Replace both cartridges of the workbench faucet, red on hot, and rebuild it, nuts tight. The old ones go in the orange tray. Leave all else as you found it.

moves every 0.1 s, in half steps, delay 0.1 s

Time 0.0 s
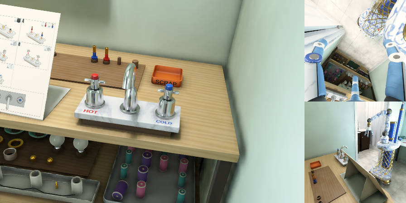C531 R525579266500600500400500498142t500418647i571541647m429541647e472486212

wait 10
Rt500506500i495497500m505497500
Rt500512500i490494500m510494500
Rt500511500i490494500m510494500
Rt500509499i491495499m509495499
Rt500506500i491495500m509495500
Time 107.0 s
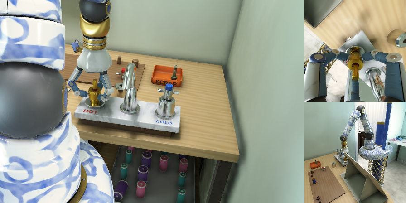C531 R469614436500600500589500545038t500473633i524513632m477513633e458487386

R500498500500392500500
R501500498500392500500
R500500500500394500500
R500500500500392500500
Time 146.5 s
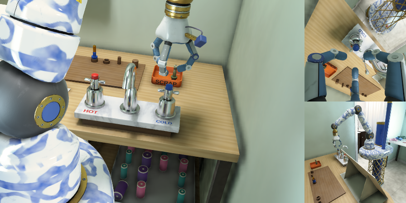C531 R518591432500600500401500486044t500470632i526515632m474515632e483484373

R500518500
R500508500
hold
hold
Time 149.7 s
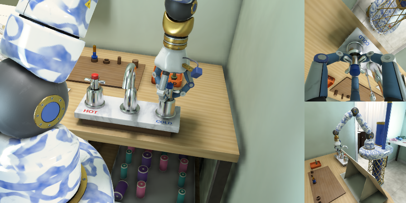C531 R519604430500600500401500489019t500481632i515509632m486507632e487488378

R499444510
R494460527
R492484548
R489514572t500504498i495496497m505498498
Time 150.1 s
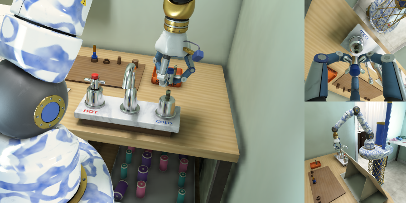C531 R518597437500600500401500489019t500481632i515509632m486507632e485487377

R484532589i494495496m505498497
R483542599t500505498i493495496m506497497
R482544601
R483550599
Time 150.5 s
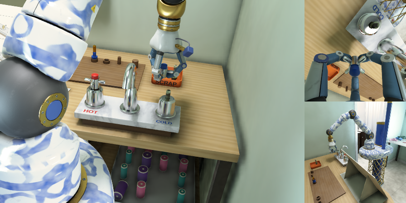C531 R515605456500600499401500489019t500481632i515508632m486507632e488498393

R483556591t500505497
R487570571
R491582550
R496578526
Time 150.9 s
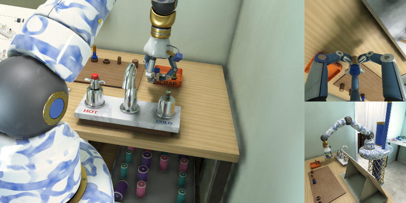C531 R512622472500600499401500489019t500481632i515508633m486507632e489514406

R500564508
R500544500
R500526500
R500512500
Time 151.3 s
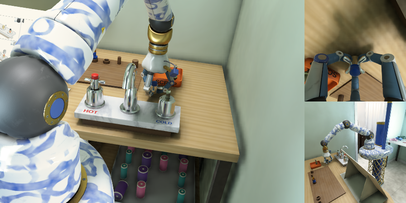C531 R512630473500600500401500489019t500481632i515508633m486507632e491520409

hold
hold
hold
R500502500
R500506500
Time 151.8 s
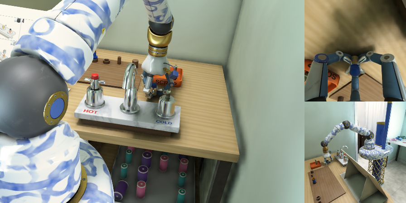C531 R512631473500600500401500489019t500481632i515508633m486507632e491521409

R499510498
R499510498
R500510500
R500498500
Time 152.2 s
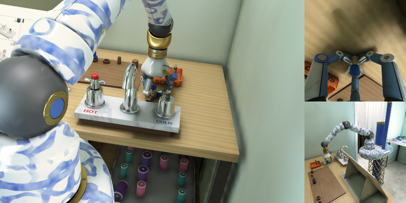C531 R512632472500600500401500489018t500481632i515508632m486507632e491522410

R500498500
hold
hold
hold
hold
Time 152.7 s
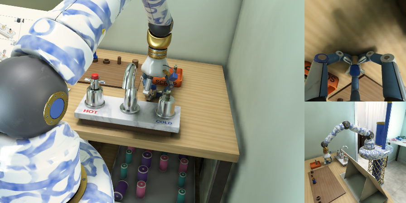C531 R512632472500600500401500489019t500481632i515509632m486507632e491521410

Rt500503499i495496497m504498498
Rt500501499i499499499m501499499
Rt500499500i501500500m499500500
Rt500499500i501501500m499501500
R500500500t500498500i502501500m499501500
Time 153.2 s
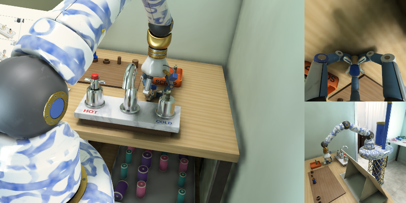C531 R512632472500600500401500489021t500480632i516509633m485508633e491521410

Rt500498500i502501500m498501500
Rt500493500i506504500m493504500
Rt500488501i511506500m490506500
Rt500488501i511506500
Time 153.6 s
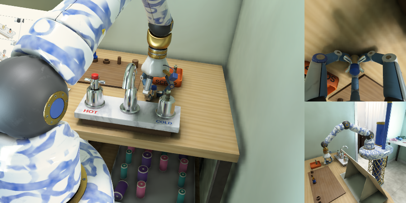C531 R512632472500600500401500489034t500473632i521512632m479511632e491521410

R499500502t500490501i505503500
R495498509t500494500m498502500
R492494514t500500501m500501500
R492478512t500507500i495497498m505498498
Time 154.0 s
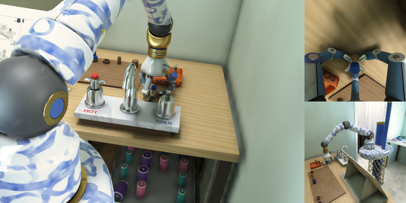C531 R511632474500600500401500489048t500464633i527515632m474515633e490522410

R496456505t500508499i493496497m507496497
R498430499t500504500i497498500m503498500
R499416496t500497504i505503506m494503506
R503422484500504500500t500492507i511506509m488507509
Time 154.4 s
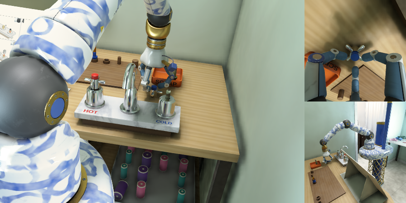C531 R510621475500600500401500489037t500471633i522513631m479512631e489515407

R507436469500510500500t500493505m489506507
R512448441498518499500
R517454417498526499500
R519458403499530502500
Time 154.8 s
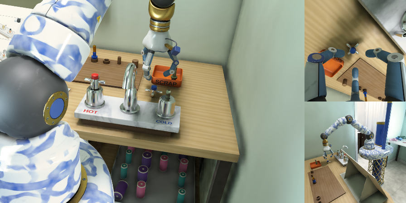C531 R513606463501600501400501502058t500463639i532518639m467519640e487502397

R520460399499532502500
R522460400498532501500
R519462403498530501500t500499500
R517468415498526499500
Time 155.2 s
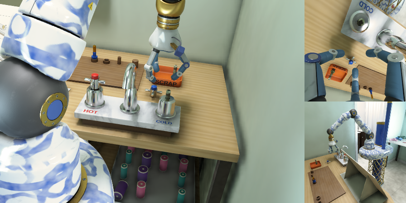C531 R517598442500600501403500525059t500463639i532518639m467519640e485489382

R515478429498522499500
R511500449498516501500
R508522465498510501500
R505548483498506499500
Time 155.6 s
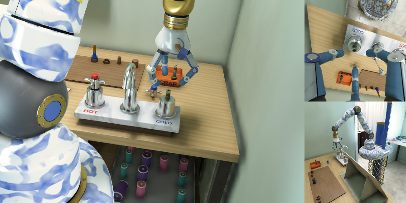C531 R519597430500600501407500537059t500462639i532518639m467519640e483485375

R502564494
R498566499
R500556500t500502499i498499497m502499497
R500540500t500505494i496498494m504498494
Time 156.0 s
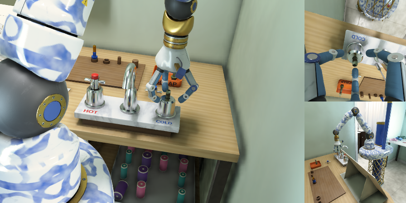C531 R520610429500600500407500538058t500463639i532518639m468519639e487490381

R500526500i496498494m504498494
R498512499t500503496i496498496m504498496
Ri496498498m504498498
Rt500501499i496498499m504498499
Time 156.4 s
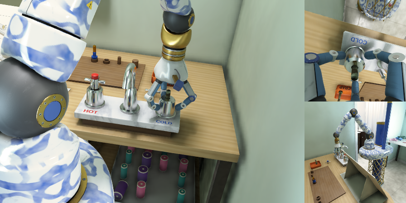C531 R519614429501600500407501538048t500467633i527516633m472516633e488491383

Rt500502500i495497500
Rt500503500m505497500
Rt500504500i500499500m500499500
Rt500501500i498499499m503498499
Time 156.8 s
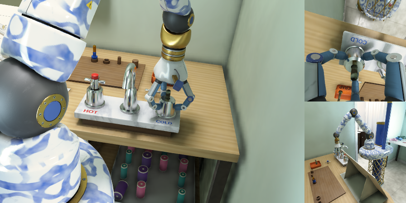C531 R519614429501600500407501538041t500469633i523513632m476514633e488491383

Rt500503498i493496496m507496496
Rt500506497i489494494m511494494
Rt500508496i488493493m512493493
R502498501t500507497i489494494m511494494
R502486501
R500468500
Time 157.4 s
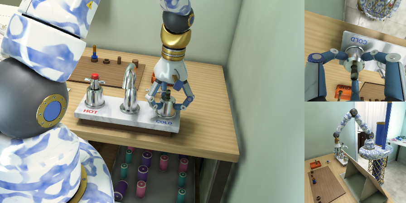C531 R519612429501600500407501538040t500470633i523513632m476514632e488491382

R500442500
R500422500
R500416500
R501426504
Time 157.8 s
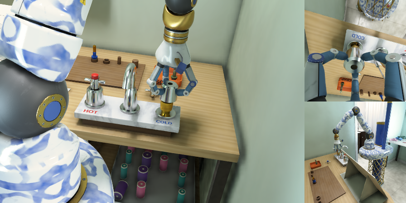C531 R519598429501600500407501538040t500470633i523513632m476514632e483485375

R504452520499500502500
R507478540
R513512562e513530548
R516534580e521546569
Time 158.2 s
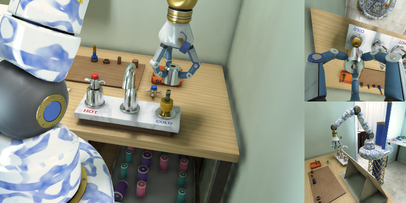C531 R521594439500600500407500538040t500470633i523513632m476514632e484487379

R518548593
R519554596
R517560589
R514566577
